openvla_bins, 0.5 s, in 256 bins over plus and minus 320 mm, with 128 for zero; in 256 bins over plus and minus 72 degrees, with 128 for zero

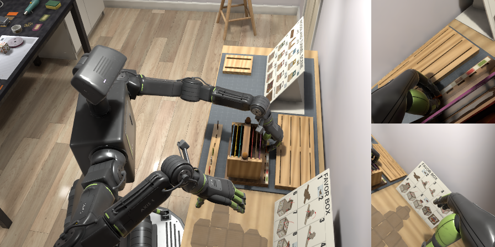R 96 226 1071, 7 67 74, 100 -10 -1, 96, tips 15 -12 123, 21 106 124, 4 106 125, -13 107 122, -28 104 102. L 346 100 1598, -20 65 73, -95 -30 0, 0, tips 15 -39 125, 24 -55 125, 7 -53 125, -10 -41 61, -22 -40 55. Base. Camera 1332, -7 -67 -74

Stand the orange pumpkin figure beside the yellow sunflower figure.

128 128 128 128 128 128 255 128 128 128 128 128 128 128 128 128 128 128 128 128 128 128 128 128 128 128 128 128 18 128 132 129 128 126 128 128 126 129 128 128 128 128 128 128 128 128 128
